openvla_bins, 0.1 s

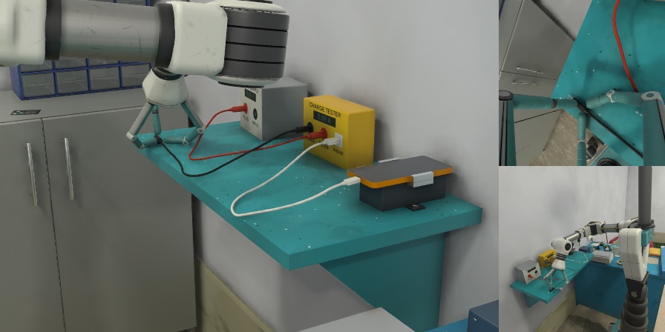R -180 -38 1365, -18 65 74, 31 75 -59, 18, tips 0 -16 168, 14 8 167, -13 8 167. Camera 375, -1 -95 -31

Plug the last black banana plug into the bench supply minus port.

128 129 127 128 128 128 15 128 130 128 126 127 129 130 128 128
